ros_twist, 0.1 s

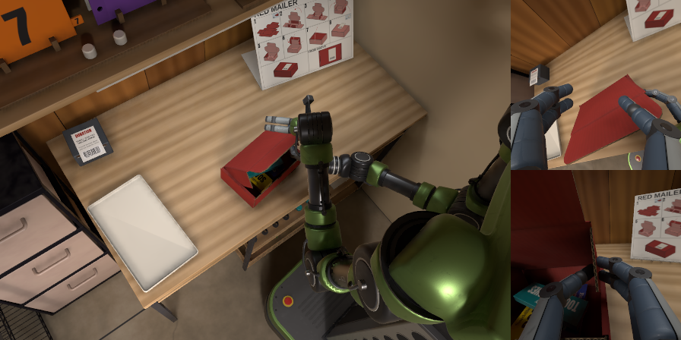R 515 -105 949, 99 8 -7, 8 -100 0, 0, tips 0 -7 144, 12 8 146, -12 9 146. L 524 -28 1110, 69 3 -72, -45 -77 -46, 65, tips 0 42 145, 12 -41 147, -12 -41 147. Base. Camera 188 493 2094, 26 -34 -90, -68 -73 8

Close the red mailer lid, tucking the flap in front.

right_twist: {linear: {x: 0.000, y: 0.000, z: 0.000}, angular: {x: 0.00, y: 0.00, z: 0.00}}
right_gripper: {position: 0.000}
right_thumb: {thumb_x: 0.000, thumb_y: 0.000, thumb_z: 0.000}
right_index: {index_x: 0.000, index_y: 0.000, index_z: 0.000}
right_middle: {middle_x: 0.000, middle_y: 0.000, middle_z: 0.000}
left_twist: {linear: {x: -0.079, y: 0.005, z: -0.062}, angular: {x: 0.00, y: 0.00, z: 0.00}}
left_gripper: {position: 0.066}
left_thumb: {thumb_x: 0.000, thumb_y: 0.000, thumb_z: 0.000}
left_index: {index_x: 0.000, index_y: 0.000, index_z: 0.000}
left_middle: {middle_x: 0.000, middle_y: 0.000, middle_z: 0.000}
cmd_vel: {linear: {x: 0.000, y: 0.000}, angular: {z: 0.00}}
